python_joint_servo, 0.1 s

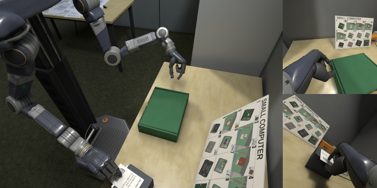R joints -29 -26 42 96 22 1 -4, 453 -373 80, 63 -15 -76, 74 -18 65, 6, tips 16 31 124, 15 62 125, 6 43 74, -10 40 66, -21 39 60. L joints -11 23 36 85 34 -81 -10, 549 165 140, 0 -65 -76, -100 0 0, 8, tips 15 -30 124, 16 -63 126, 6 -44 74, -10 -40 66, -21 -39 60. Torso joints 661. Base. Camera 688 -553 786, -30 62 -73, 93 35 -9
right.servo_j([-0.513, -0.461, 0.730, 1.673, 0.383, 0.018, -0.072])
right.gripper.move(0.006)
right.move_thumb(0.016, 0.031, 0.124)
right.move_index(0.015, 0.062, 0.125)
right.move_middle(0.006, 0.043, 0.074)
right.move_ring(-0.010, 0.040, 0.066)
right.move_little(-0.021, 0.039, 0.060)
left.servo_j([-0.185, 0.401, 0.624, 1.489, 0.594, -1.412, -0.176])
left.gripper.move(0.008)
left.move_thumb(0.015, -0.030, 0.124)
left.move_index(0.016, -0.063, 0.126)
left.move_middle(0.006, -0.044, 0.074)
left.move_ring(-0.010, -0.040, 0.066)
left.move_little(-0.021, -0.039, 0.060)
torso.move(0.661)
base.move(0.000, 0.000, 0.000)

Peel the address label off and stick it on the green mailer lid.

right.servo_j([-0.505, -0.465, 0.724, 1.680, 0.383, 0.017, -0.072])
right.gripper.move(0.002)
right.move_thumb(0.014, 0.034, 0.124)
right.move_index(0.015, 0.058, 0.125)
right.move_ring(-0.010, 0.040, 0.067)
left.move_index(0.015, -0.063, 0.125)
left.move_ring(-0.011, -0.040, 0.066)
left.move_little(-0.021, -0.038, 0.060)
